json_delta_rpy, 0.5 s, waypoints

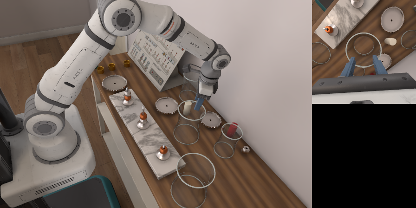R 610 -78 211, -9 7 -99, 59 81 0, 46. Base. Camera 117 -595 865, 36 62 -70, 89 -45 6

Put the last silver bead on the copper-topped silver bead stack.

{"arm": {"position": {"x": 88.5, "y": -126.2, "z": -21.1}, "rotation": {"roll": -3.7, "pitch": -5.1, "yaw": 18.1}}}
